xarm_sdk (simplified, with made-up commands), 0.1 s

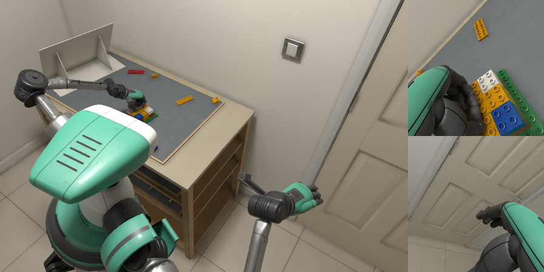R 468 -358 330, 27 0 -96, 96 1 27, 96, tips 15 -12 123, 21 106 124, 4 106 125, -13 107 122, -28 104 102. L 407 538 52, 3 1 -100, -98 -18 -3, 0, tips 17 -40 105, 20 -50 106, 7 -44 68, -10 -41 61, -21 -40 55. Base. Camera 0 -565 1071, 41 55 -73, 82 -58 2
right.set_servo_cartesian([467.8, -357.7, 329.7, 164.1, 0.1, 90.7])
right.set_gripper_position(850)
right.move_thumb(15.0, -12.0, 123.1)
right.move_index(21.1, 105.6, 124.2)
right.move_middle(4.0, 106.3, 125.3)
right.move_ring(-12.5, 106.7, 121.6)
right.move_little(-28.1, 104.4, 102.2)
left.set_servo_cartesian([407.4, 538.5, 52.1, -178.2, 0.3, -79.5])
left.set_gripper_position(0)
left.move_thumb(17.4, -39.8, 104.8)
left.move_index(19.6, -50.1, 105.7)
left.move_middle(6.7, -43.7, 67.9)
left.move_ring(-10.0, -41.4, 60.6)
left.move_little(-21.5, -40.3, 54.8)
base.move(0.0, 0.0, 0.0)

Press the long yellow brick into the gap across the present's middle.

right.set_servo_cartesian([469.3, -355.9, 329.9, 164.2, 0.2, 90.7])
left.set_servo_cartesian([405.8, 538.1, 32.2, -179.1, 0.3, -79.9])
left.move_thumb(19.4, -53.7, 98.1)
left.move_index(21.7, -38.2, 99.4)
left.move_middle(6.7, -43.8, 64.9)
left.move_ring(-10.0, -42.4, 58.2)
left.move_little(-21.4, -41.2, 52.9)
base.move(0.1, 0.0, 0.0)
